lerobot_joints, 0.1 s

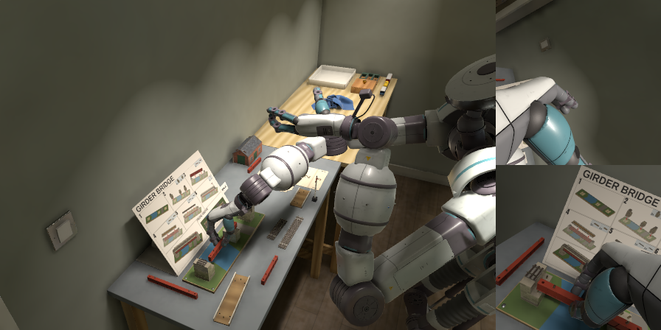R joints 101 2 -85 67 44 -70 84, 871 246 953, 1 22 -98, 99 -15 -2, 7, tips 22 44 153, 30 72 154, 5 71 155. L joints 78 33 -2 135 46 -90 133, 635 189 1489, 57 -82 11, -80 -51 31, 119, tips 21 14 152, 30 -130 154, 6 -130 154. Torso joints 474. Camera 504 1187 1939, 22 -81 -55, -97 -25 -2
{"right_j1.pos": 101.1, "right_j2.pos": 1.8, "right_j3.pos": -84.6, "right_j4.pos": 67.0, "right_j5.pos": 43.7, "right_j6.pos": -70.0, "right_j7.pos": 83.7, "right_grip.pos": 6, "right_thumb_x.pos": 21.8, "right_thumb_y.pos": 43.7, "right_thumb_z.pos": 152.9, "right_index_x.pos": 30.0, "right_index_y.pos": 71.9, "right_index_z.pos": 154.3, "right_middle_x.pos": 5.4, "right_middle_y.pos": 71.2, "right_middle_z.pos": 154.9, "left_j1.pos": 77.6, "left_j2.pos": 33.5, "left_j3.pos": -2.1, "left_j4.pos": 135.4, "left_j5.pos": 46.1, "left_j6.pos": -90.4, "left_j7.pos": 132.6, "left_grip.pos": 100, "left_thumb_x.pos": 21.4, "left_thumb_y.pos": 13.5, "left_thumb_z.pos": 151.9, "left_index_x.pos": 29.9, "left_index_y.pos": -129.6, "left_index_z.pos": 153.6, "left_middle_x.pos": 5.8, "left_middle_y.pos": -130.1, "left_middle_z.pos": 154.5, "t1.pos": 474.5}

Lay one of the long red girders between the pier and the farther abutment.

{"right_j1.pos": 100.6, "right_j2.pos": 1.5, "right_j3.pos": -84.6, "right_j4.pos": 66.9, "right_j5.pos": 42.9, "right_j6.pos": -69.3, "right_j7.pos": 84.2, "right_grip.pos": 0, "right_thumb_x.pos": 22.7, "right_thumb_y.pos": 53.6, "right_thumb_z.pos": 150.2, "right_index_x.pos": 29.8, "right_index_y.pos": 66.0, "right_index_z.pos": 152.3, "right_middle_x.pos": 5.7, "right_middle_y.pos": 66.8, "right_middle_z.pos": 153.1, "left_j1.pos": 77.7, "left_j2.pos": 33.5, "left_j3.pos": -2.1, "left_j4.pos": 135.5, "left_j5.pos": 46.1, "left_j6.pos": -90.4, "left_j7.pos": 132.6, "left_grip.pos": 100, "left_thumb_x.pos": 21.3, "left_thumb_y.pos": 13.5, "left_thumb_z.pos": 151.9, "left_index_x.pos": 29.9, "left_index_y.pos": -129.6, "left_index_z.pos": 153.6, "left_middle_x.pos": 5.8, "left_middle_y.pos": -130.1, "left_middle_z.pos": 154.5, "t1.pos": 474.5}
